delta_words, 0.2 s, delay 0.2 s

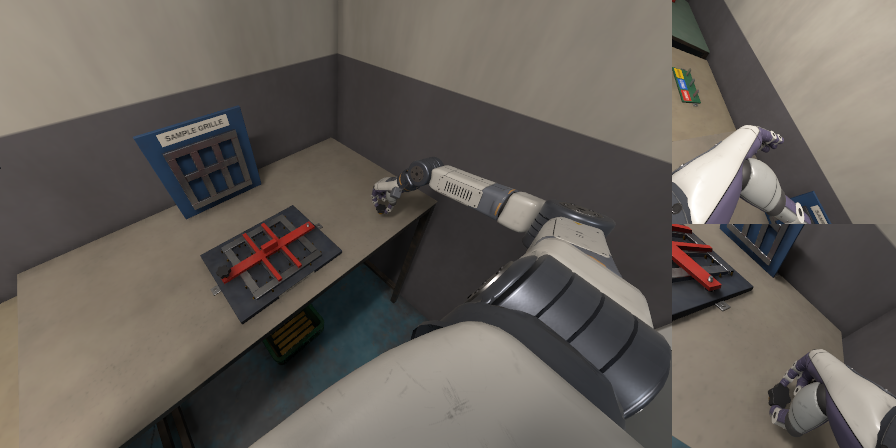R 156 598 618, 0 100 0, -70 0 71, 15, tips 15 25 124, 16 67 125, 7 44 68, -10 40 60, -21 40 55. L -459 182 230, -10 10 99, 97 -20 12, 96, tips 15 12 123, 21 -106 124, 4 -106 125, -13 -107 122, -28 -104 102. Base. Head -37 48. Camera 645, 0 74 67, 100 0 0

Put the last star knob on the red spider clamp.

R left 46 up 61 near 15 ccw 7 close 15t501515496i502485496m500500497r500501497l500501498 L right 0 B500500500 E501500
